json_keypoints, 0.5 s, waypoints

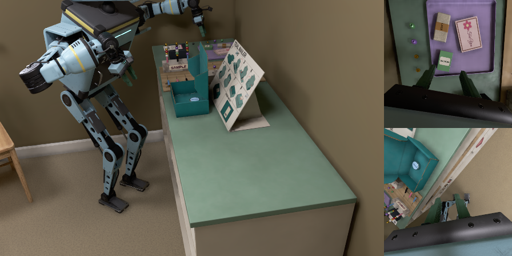R 415 -242 216, 13 37 -92, 5 -93 -37, 32. L 247 707 113, 26 10 -96, 40 -92 1, 58. Base. Camera 1446 -1422 918, -45 72 -53, 86 50 -5
{"right": {"points": [398.4, -286.7, 326.3, 413.4, -217.7, 225.8, 415.8, -266.1, 206.5]}, "left": {"points": [216.6, 694.5, 228.8, 262.8, 670.6, 113.7, 231.6, 742.6, 113.0]}, "base": [0.0, 0.0, 0.000]}

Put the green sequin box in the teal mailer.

{"right": {"points": [398.3, -286.9, 326.7, 413.3, -217.9, 226.2, 415.7, -266.3, 206.9]}, "left": {"points": [217.3, 692.9, 195.4, 263.6, 669.3, 80.4, 232.4, 741.3, 79.8]}, "base": [0.0, 0.1, 0.000]}
